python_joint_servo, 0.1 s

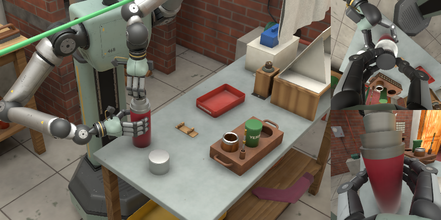R joints -5 50 -7 121 -46 32 131, 414 -100 126, 16 99 0, 99 -16 -1, 70, tips 0 -46 145, 23 42 146, 0 43 146, -23 43 147. L joints 136 -2 -105 98 -64 43 148, 412 -98 250, 0 -1 -100, -70 72 -1, 41, tips 0 30 144, 23 -14 146, 0 -28 146, -23 -19 146. Torso joints 624. Base. Camera 1588 -788 1171, -66 45 -60, 57 82 0
right.servo_j([-0.096, 0.868, -0.115, 2.112, -0.800, 0.566, 2.279])
right.gripper.move(0.070)
right.move_thumb(0.000, -0.046, 0.145)
right.move_index(0.023, 0.042, 0.146)
right.move_middle(0.000, 0.043, 0.146)
right.move_ring(-0.023, 0.043, 0.147)
left.servo_j([2.376, -0.037, -1.835, 1.706, -1.123, 0.751, 2.589])
left.gripper.move(0.041)
left.move_thumb(0.000, 0.030, 0.144)
left.move_index(0.023, -0.014, 0.146)
left.move_middle(0.000, -0.028, 0.146)
left.move_ring(-0.023, -0.019, 0.146)
torso.move(0.624)
base.move(0.000, 0.000, 0.000)

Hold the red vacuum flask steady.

right.servo_j([-0.097, 0.869, -0.113, 2.113, -0.799, 0.568, 2.278])
right.gripper.move(0.056)
right.move_thumb(0.000, -0.017, 0.140)
right.move_index(0.023, 0.026, 0.144)
right.move_middle(0.000, 0.026, 0.144)
right.move_ring(-0.023, 0.024, 0.145)
left.servo_j([2.409, -0.039, -1.877, 1.722, -1.053, 0.771, 2.282])
left.gripper.move(0.026)
left.move_thumb(0.000, 0.005, 0.136)
left.move_index(0.023, -0.003, 0.142)
left.move_middle(0.000, -0.016, 0.143)
left.move_ring(-0.023, -0.004, 0.141)
